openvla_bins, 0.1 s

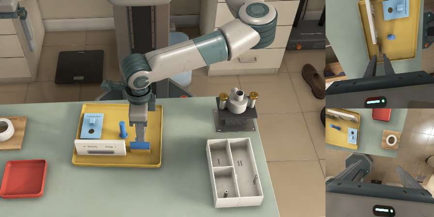R -450 -179 1203, 0 64 77, -100 4 -3, 128. L -64 74 1221, 0 64 77, 1 -77 64, 23. Camera 1082, 0 -64 -77

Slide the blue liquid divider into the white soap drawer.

128 128 128 128 128 128 255 128 127 128 129 128 127 45
